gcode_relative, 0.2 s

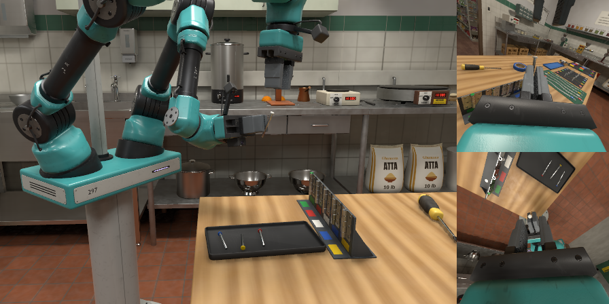R 721 -62 318, -1 -12 -99, -11 -99 12, 24. L 677 -59 225, 98 -7 21, -9 -99 11, 4. Camera 1086 -762 355, -56 79 -24, 82 58 0

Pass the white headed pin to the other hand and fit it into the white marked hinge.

T1 G91 G1 X-5.8 Y0.3 Z-17.5 A-0.1 B0.0 C0.2 S23.7
T2 G91 G1 X0.0 Y0.0 Z0.0 A0.0 B0.0 C0.0 S0.0
